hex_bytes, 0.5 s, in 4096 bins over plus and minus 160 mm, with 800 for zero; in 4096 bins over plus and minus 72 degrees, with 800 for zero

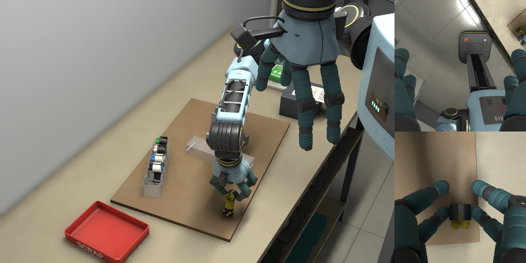R 93 964 1004, 14 96 25, 88 0 -47, 24, tips 19 -20 131, 19 20 131, -19 20 131, -19 -21 132. L 126 407 576, 0 100 0, -32 0 95, 112, tips 19 66 131, 19 -66 131, -19 -66 131, -19 66 131. Base. Camera 1040, 0 61 79, 100 0 0

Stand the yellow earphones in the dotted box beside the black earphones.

79E80181F7F76BE800C9080080080080080080080080080080080D7F87F98137FD800800800000800800800800800800800800800800800800800800800
